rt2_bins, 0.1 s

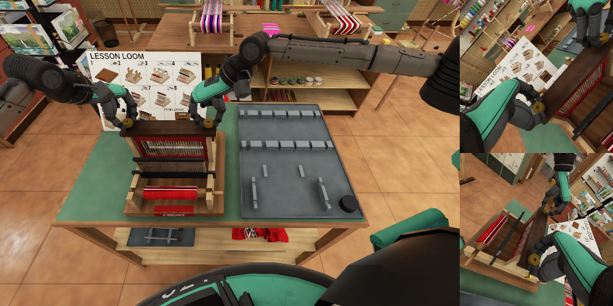R 481 -117 1046, 1 0 -100, 44 90 0, 21, tips 15 30 124, 24 66 125, 7 65 125, -10 42 56, -22 41 51. L 556 90 1047, 0 0 -100, -81 59 0, 21, tips 15 -28 124, 23 -64 125, 6 -65 125, -10 -43 55, -22 -42 51. Base. Head -20 51. Camera 80 -27 1427, 58 -22 -79, -35 -94 1

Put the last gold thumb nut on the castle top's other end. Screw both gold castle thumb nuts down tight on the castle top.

0 128 129 128 128 128 107 240 128 128 128 128 128 128 128 128 128 128 128 128 128 128 128 128 128 129 128 128 107 238 128 128 128 128 128 128 128 128 128 128 128 128 128 128 128 128 128 128 128 128
